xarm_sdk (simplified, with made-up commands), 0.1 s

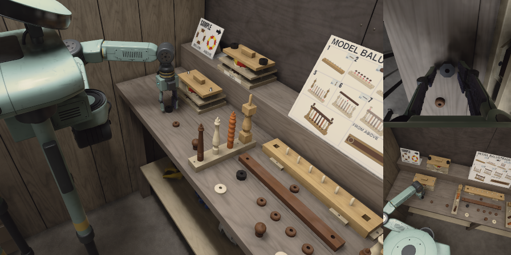R 598 189 30, -1 0 -100, 100 -3 -1, 48. Base. Camera 113 -821 763, 41 68 -61, 86 -51 0
arm.set_servo_cartesian([598.0, 188.7, 30.1, -179.5, 0.2, 88.5])
arm.set_gripper_position(337)
base.move(0.0, 0.0, 0.0)

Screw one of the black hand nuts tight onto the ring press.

arm.set_servo_cartesian([598.0, 188.7, 24.1, -179.7, 0.1, 88.5])
arm.set_gripper_position(54)
base.move(-0.2, -0.2, 0.0)
